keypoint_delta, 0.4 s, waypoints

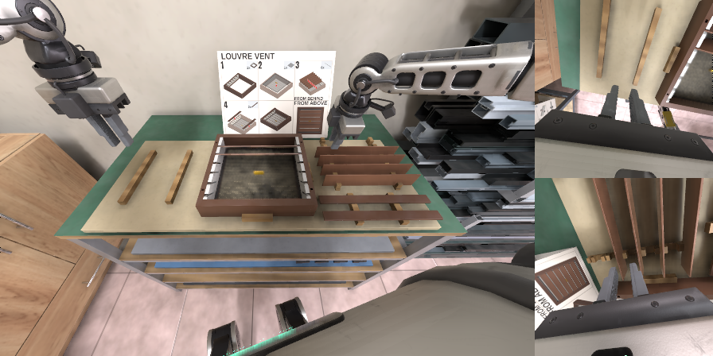R 205 336 445, 0 97 23, 1 23 -97, 22. L -328 241 326, 0 100 0, 100 0 1, 20. Base. Head -17 49. Camera 441, 0 75 66, 100 0 0

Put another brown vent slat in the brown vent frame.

R584502543501515453502498451 L500500500 B500500500
